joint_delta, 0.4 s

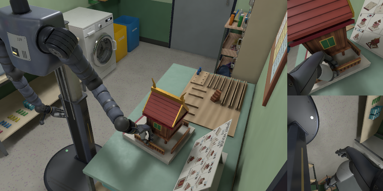R joints -6 13 -100 25 -82 31 -102, -157 -172 625, -63 68 -39, -27 -65 -71, 96, tips 15 -12 123, 21 106 124, 4 106 125, -13 107 122, -28 104 102. L joints -28 -2 59 99 -20 -82 123, -20 601 887, 4 36 -93, 98 -18 -3, 3, tips 15 -38 125, 23 -56 125, 6 -56 124, -10 -43 56, -22 -42 51. Torso joints 911. Base. Camera 687 920 1821, -70 -35 -62, -46 89 1

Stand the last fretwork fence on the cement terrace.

R501503496508496499510500 L504501498485499508503497t500486495i499507497m500505498r500500500l500500500 B500500500
